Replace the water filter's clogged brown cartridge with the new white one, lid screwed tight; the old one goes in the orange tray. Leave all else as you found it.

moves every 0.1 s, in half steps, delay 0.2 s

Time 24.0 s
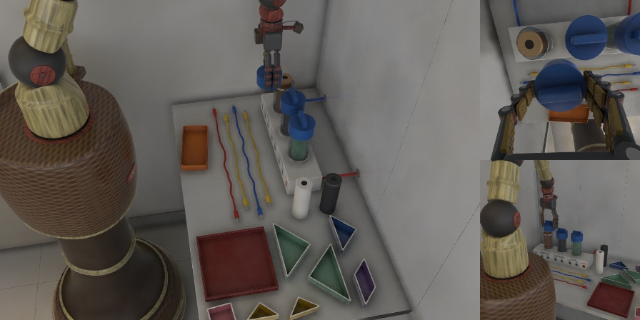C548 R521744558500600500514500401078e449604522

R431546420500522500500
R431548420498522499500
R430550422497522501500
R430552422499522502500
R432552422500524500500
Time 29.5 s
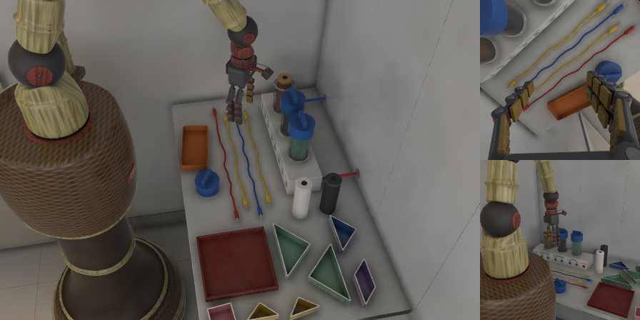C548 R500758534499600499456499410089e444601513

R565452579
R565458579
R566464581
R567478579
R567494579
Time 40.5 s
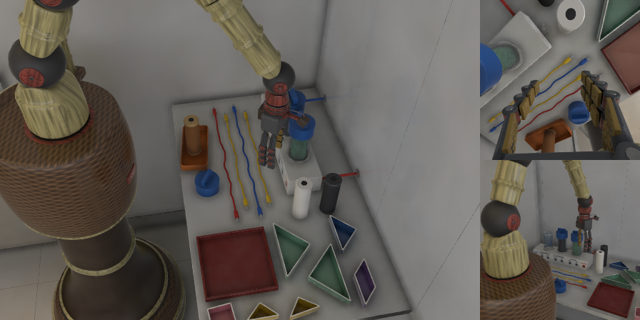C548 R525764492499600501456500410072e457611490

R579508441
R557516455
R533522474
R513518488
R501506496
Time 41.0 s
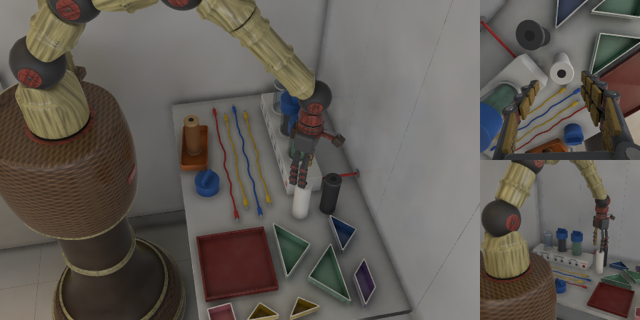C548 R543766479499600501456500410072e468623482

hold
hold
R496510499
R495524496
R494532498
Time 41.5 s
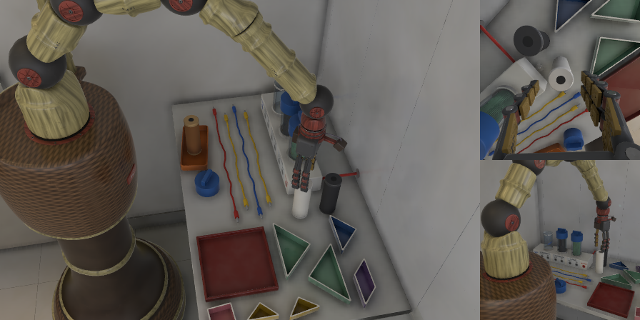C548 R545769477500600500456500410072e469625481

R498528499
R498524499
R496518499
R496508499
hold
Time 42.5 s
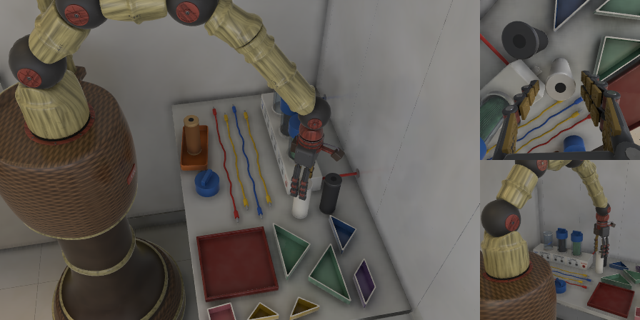C548 R545778477500600500456500410072e472631481

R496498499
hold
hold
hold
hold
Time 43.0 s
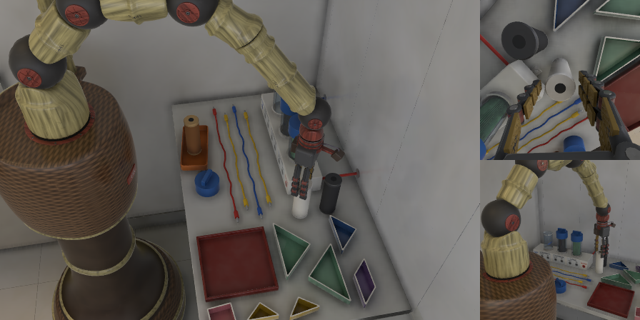C548 R545778477499600500456500410060e472631481

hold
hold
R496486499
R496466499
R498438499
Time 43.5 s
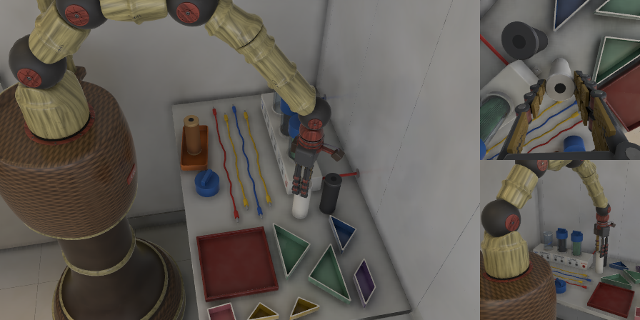C548 R545778477499600500456500410048e472631481

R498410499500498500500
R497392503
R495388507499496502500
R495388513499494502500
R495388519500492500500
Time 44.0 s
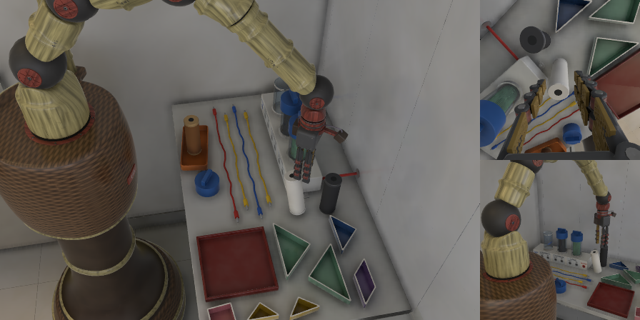C548 R545759478500600500457500410047e466620482

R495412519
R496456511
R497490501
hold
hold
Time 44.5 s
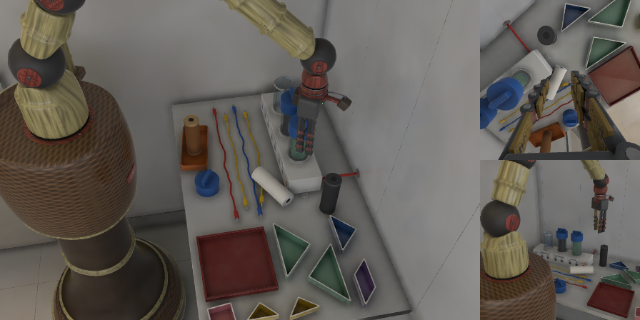C548 R544739482500600500461500408038e458607484

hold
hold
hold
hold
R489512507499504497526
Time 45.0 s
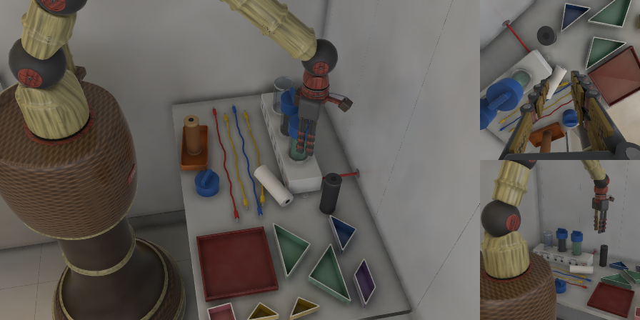C548 R544739482500600500461500408038e458607484

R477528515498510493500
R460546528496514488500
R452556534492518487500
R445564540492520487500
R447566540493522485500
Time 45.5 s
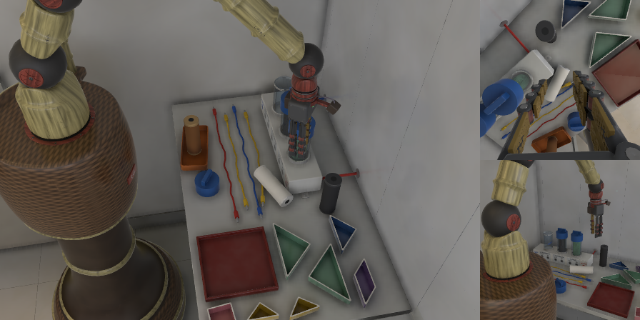C548 R541745485504600498455500410044e456607487

R450568539493522485500
R450566539490520486500
R453568543490522486500
R458570546490524486500
R462570546490524486500
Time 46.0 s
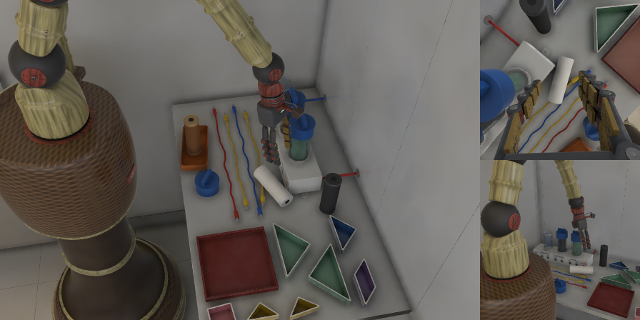C548 R526765497516598486438499421064e453611496

R462570546488522487500
R465568545488522487500
R467566544488522487500
R473554535491520488500
R478540526495514492500
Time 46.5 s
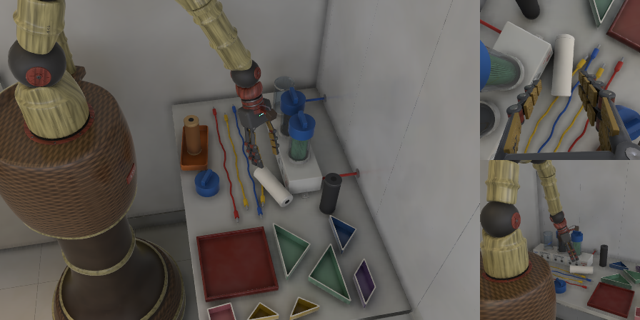C548 R518782508522594473425499434064e450627510

R487520512498508495500
hold
R498494499500500500500
hold
R498496499
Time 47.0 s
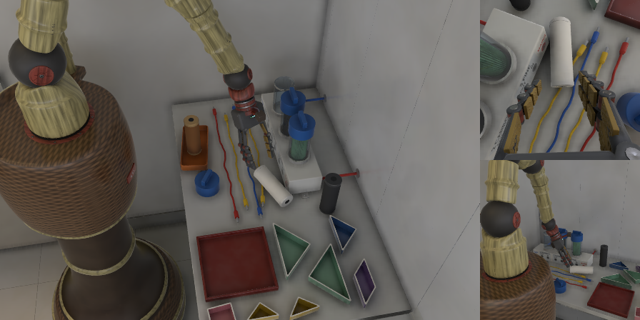C548 R514792514525590465418500443064e449637517

hold
hold
hold
R497498497
hold
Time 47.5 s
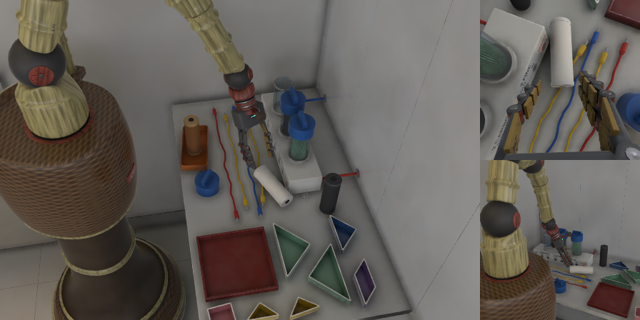C548 R514792514524590465418500443064e449637517

hold
hold
R500506494
R503518486
R506534479
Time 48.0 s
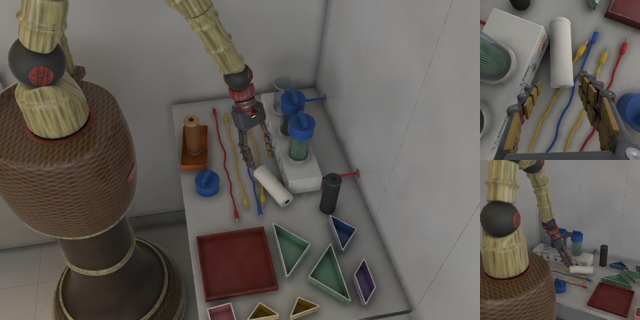C548 R514792514524590465418500443064e449637517

R509542476
R509544476
R509536482
R507524488
R501514492
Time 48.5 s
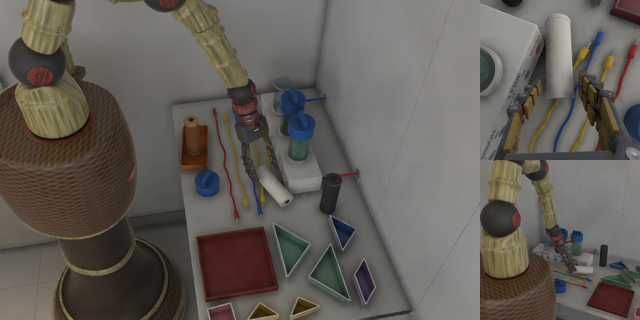C548 R516802509524591465418500443064e453645515

R499504496
hold
hold
hold
R498496499500500500473
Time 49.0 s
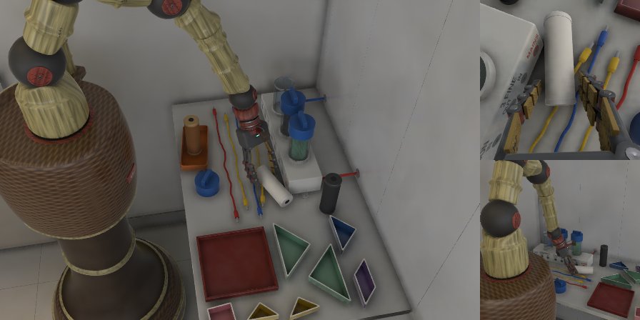C548 R517806507524591465418500443064e454649515

hold
hold
hold
hold
hold
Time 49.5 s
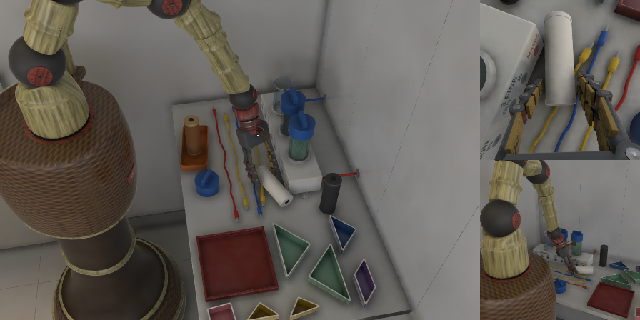C548 R517806507524591465418500443055e454649515

hold
hold
R496488499
R496472499
R499452497e489470496
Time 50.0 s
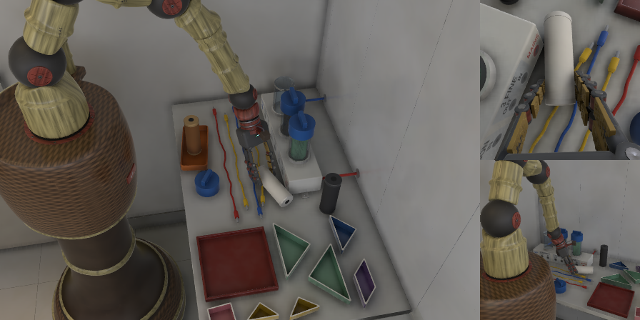C548 R517806507524591465418500443048e454649515

R499434497
R498424495502502501500
R499424491505506504500
R505434481515516512500
R512446468527530518500
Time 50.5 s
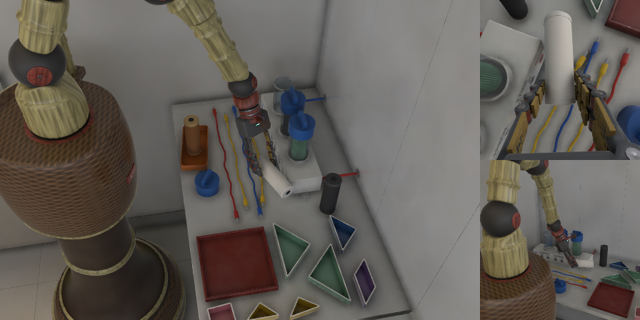C548 R517791507524591466418501443048e450639513

R517458459539538522500
R518466456544540520500
R518470456545540516500
R516468455548544513500
R519466454554546509500
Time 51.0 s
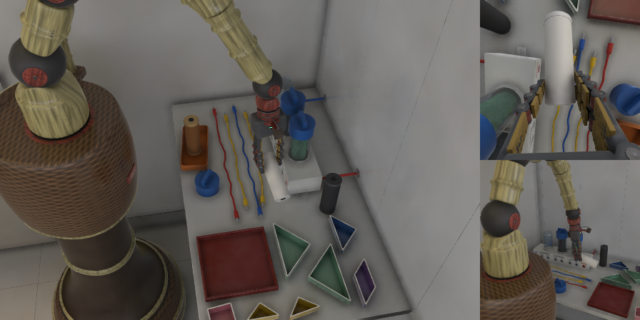C548 R521780499503600490405500469048e459624500

R526472450562546505500
R533480448565542502500
R540492448569538497500
R546500449571534492500
R546506449573532486500
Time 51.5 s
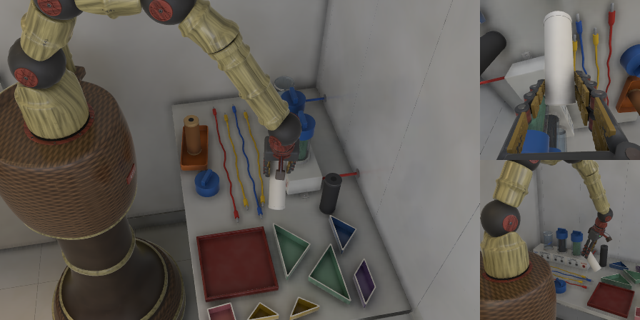C548 R528774487502591540400499507048e462626474

R546508449570530483500
R537516456557526482500
R527522467541520485500
R512526483525514490500
R504526495
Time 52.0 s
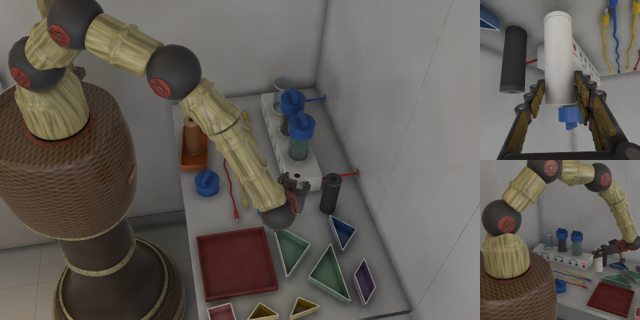C548 R539777475526554580405499532048e464651447

R500518500
hold
hold
R497496501
hold
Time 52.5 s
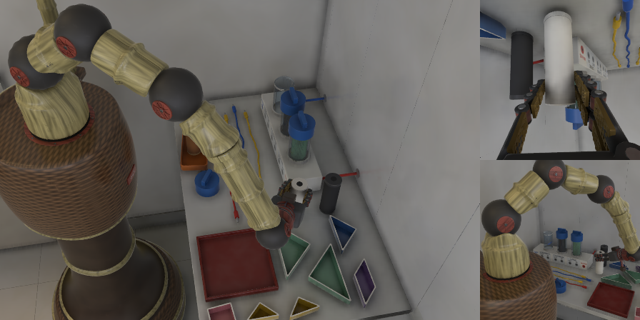C548 R541782473532547582407500536048e465662443

hold
hold
R499496504
hold
hold
